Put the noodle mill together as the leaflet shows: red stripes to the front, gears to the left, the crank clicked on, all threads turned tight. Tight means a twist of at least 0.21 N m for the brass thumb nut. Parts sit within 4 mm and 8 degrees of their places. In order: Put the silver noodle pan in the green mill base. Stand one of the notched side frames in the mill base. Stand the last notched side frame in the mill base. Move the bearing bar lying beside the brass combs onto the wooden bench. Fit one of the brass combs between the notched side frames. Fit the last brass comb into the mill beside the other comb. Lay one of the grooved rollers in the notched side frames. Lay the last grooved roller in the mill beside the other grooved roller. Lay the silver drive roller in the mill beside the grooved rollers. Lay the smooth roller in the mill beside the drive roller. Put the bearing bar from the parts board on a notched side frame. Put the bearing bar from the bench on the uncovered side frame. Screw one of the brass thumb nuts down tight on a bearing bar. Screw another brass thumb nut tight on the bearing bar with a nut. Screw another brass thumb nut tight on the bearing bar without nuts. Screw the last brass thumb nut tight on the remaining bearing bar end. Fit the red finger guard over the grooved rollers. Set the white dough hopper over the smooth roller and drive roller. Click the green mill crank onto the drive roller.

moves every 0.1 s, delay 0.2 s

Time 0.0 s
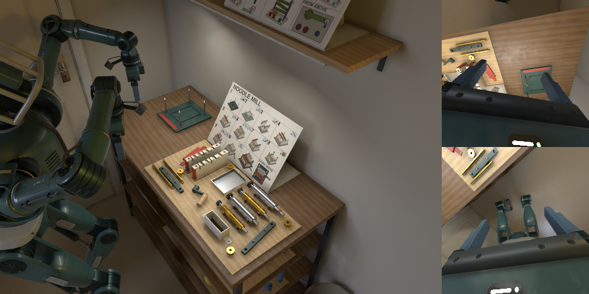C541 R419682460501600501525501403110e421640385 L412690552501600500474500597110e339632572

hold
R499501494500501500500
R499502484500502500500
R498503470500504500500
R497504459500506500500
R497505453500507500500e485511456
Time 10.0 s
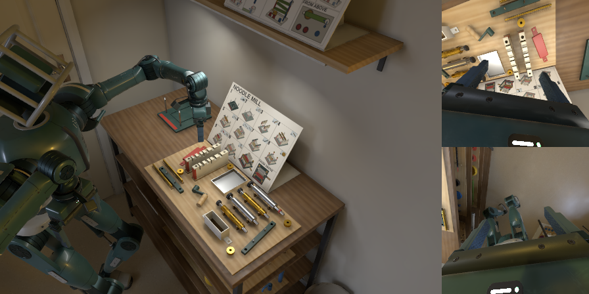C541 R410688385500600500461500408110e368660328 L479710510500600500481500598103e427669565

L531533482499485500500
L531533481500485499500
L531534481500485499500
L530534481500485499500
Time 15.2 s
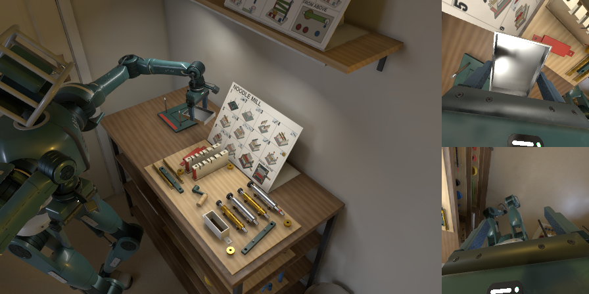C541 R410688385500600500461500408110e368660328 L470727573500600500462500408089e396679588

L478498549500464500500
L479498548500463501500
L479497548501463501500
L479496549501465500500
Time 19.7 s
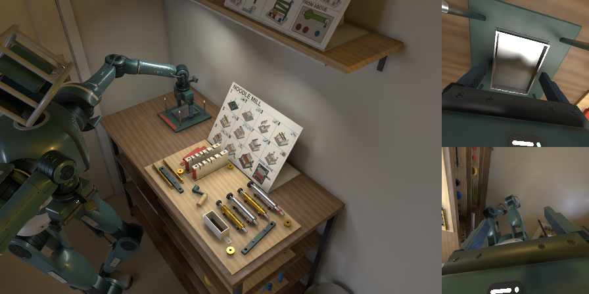C541 R410688385500600500461500408110e368660328 L451754613500600501561501421102e381681592

hold
L501499499500500500460
L504495491500500500460
L507490480500500500460
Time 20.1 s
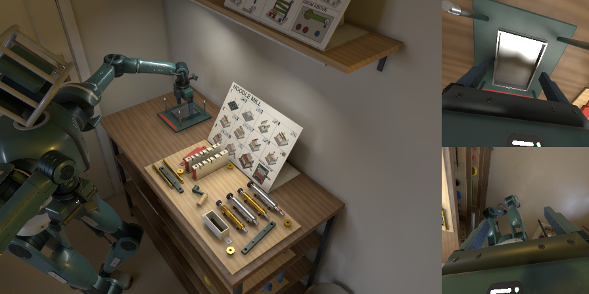C541 R410688385500600500461500408110e368660328 L451752613500600501561501421102e380681592

L510484469500500500460
L513479461500500500460
L514477458500500500465
L515477457
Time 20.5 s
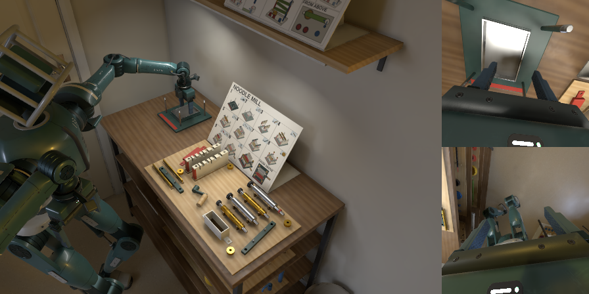C541 R410688385500600500461500408110e368660328 L454746603500600502561501421067e381681592

L515477457
L515480456
L515488454
L516498453
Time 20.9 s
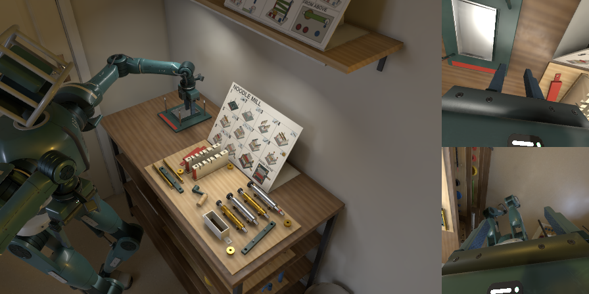C541 R410688385500600500461500408110e368660328 L461736584500600502561501421036e386681591

L516503453499500500500
L516505452e529501489
L516505452e531500486
L517505452
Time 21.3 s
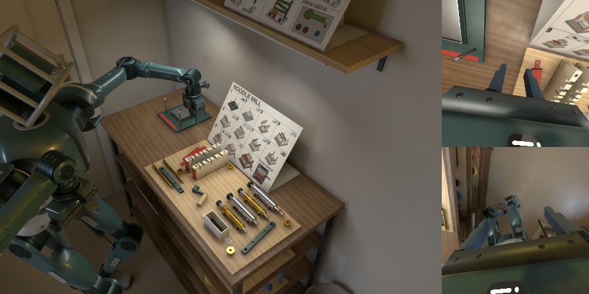C541 R410688385500600500461500408110e368660328 L469735563500600501561501421036e396682588

L517506452499500500500
L517505452
L516505452
L516505453
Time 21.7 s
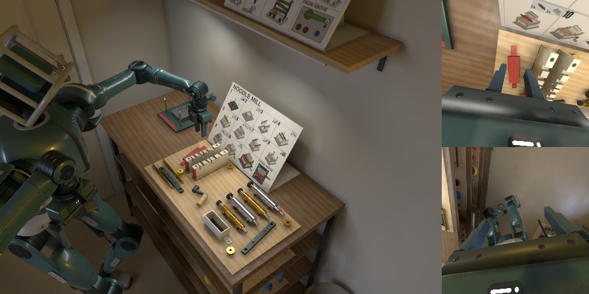C541 R410688385500600500461500408110e368660328 L477737542500600501561501421036e410683581

L517505453
L516505454
L512504464e520500476
L507502477e513497484
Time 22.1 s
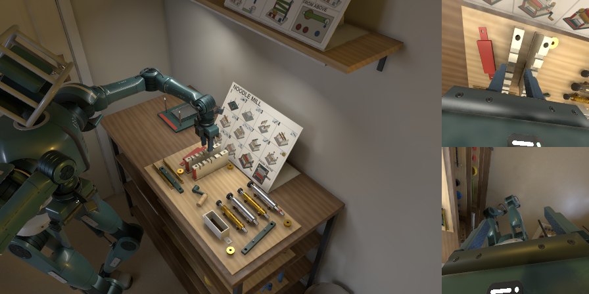C541 R410688385500600500461500408110e368660328 L484739521500600501561501421036e424685569

L504500489e506500492
Le501502498
hold
hold
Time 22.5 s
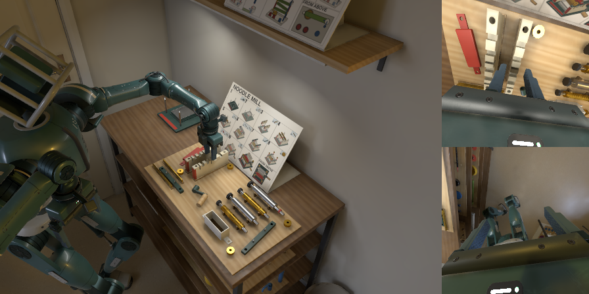C541 R410688385500600500461500408110e368660328 L487740512500600501561500421036e431685561

L500505500
L500510500
L500515501
L500517500
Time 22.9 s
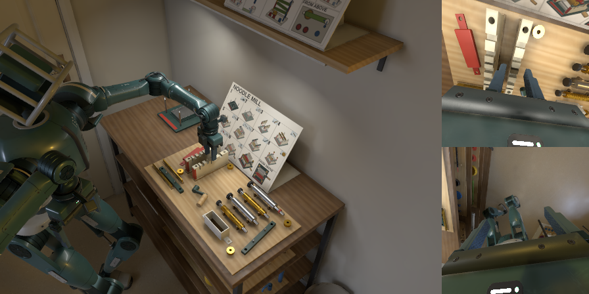C541 R410688385500600500461500408110e368660328 L487742512500600501561500421036e431685561

L499516500
L500513500
L500509500
L500505500
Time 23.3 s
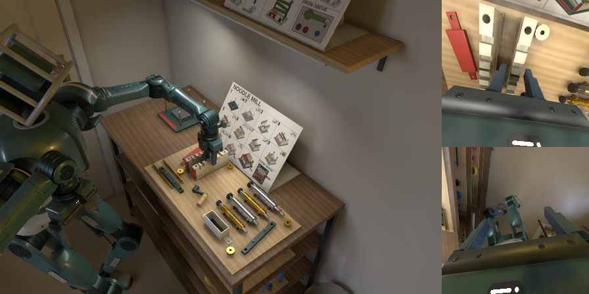C541 R410688385500600500461500408110e368660328 L487748512500600501561500421036e430688561

hold
hold
hold
L500500500499500500464
hold
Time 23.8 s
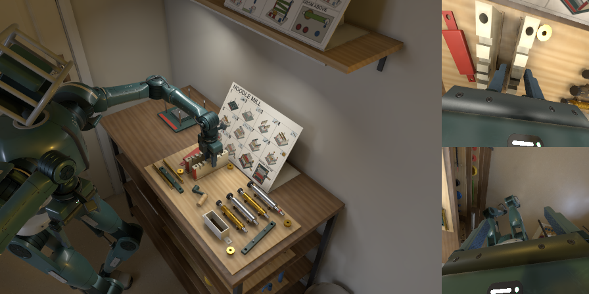C541 R410688385500600500461500408110e368660328 L487750512500600501561500421036e430689561

hold
hold
hold
hold
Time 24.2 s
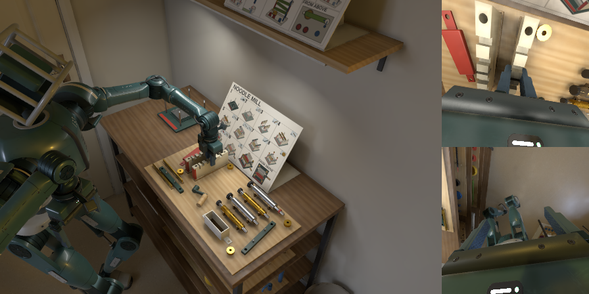C541 R410688385500600500461500408110e368660328 L487750512501600500561500421018e430689561

L500498500
L500496500
L500489500
L500479500
L500468500
L501456500
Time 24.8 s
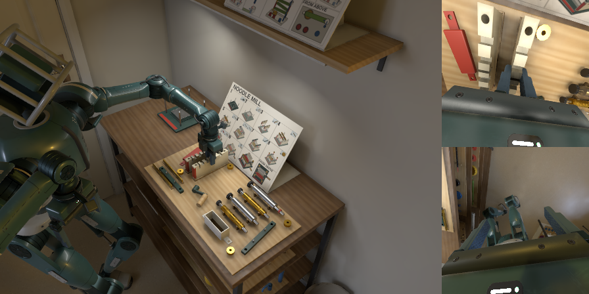C541 R410688385500600500461500408110e368660328 L487748512500600500561500421018e430689561

L496454507
L489463520
L482476532
L478485539
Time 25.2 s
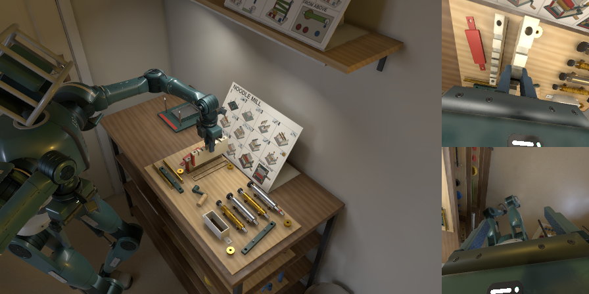C541 R410688385500600500461500408110e368660328 L486731515500600500561500421018e430682563

L478490541
L479492543501500500500
L480493545
L482494545
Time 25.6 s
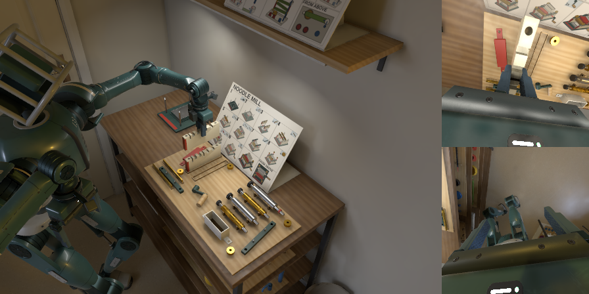C541 R410688385500600500461500408110e368660328 L476725532501600500561499421018e418680575

L484494545
L486493546
L488492547
L490492548500500500500
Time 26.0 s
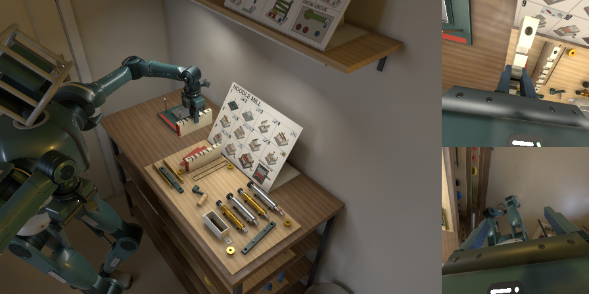C541 R410688385500600500461500408110e368660328 L468723552501600500561500421018e404680585

L492491548
L494491547
L495490547
L496489548
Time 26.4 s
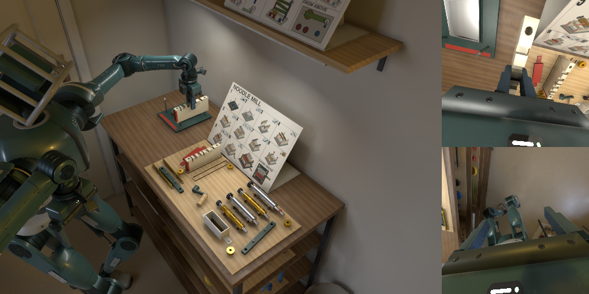C541 R410688385500600500461500408110e368660328 L464720573500600500561500421018e393679589

L497493546
L498502542
L498510530
L499516514
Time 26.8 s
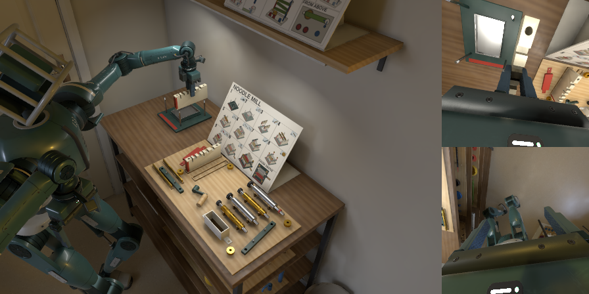C541 R410688385500600500461500408110e368660328 L462717594500600500561499421018e389679590

L500513502
L500505499
hold
hold
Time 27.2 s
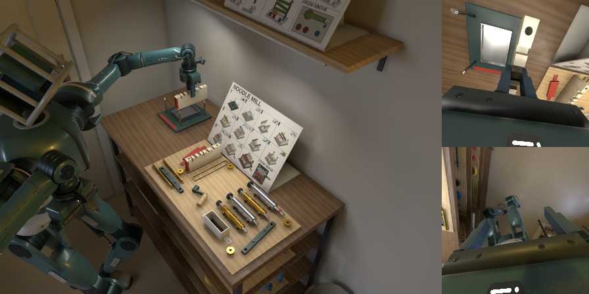C541 R410688385500600500461500408110e368660328 L462724600500600500561500421018e388679591

hold
L500499499
L500501499
L500503499
L500504499
L500504499
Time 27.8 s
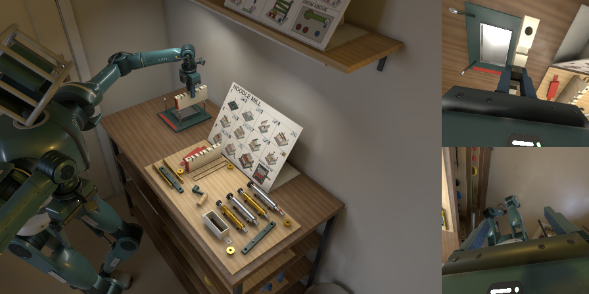C541 R410688385500600500461500408110e368660328 L462724600500600500561500421018e387679591

L500504499
L500503500
hold
hold
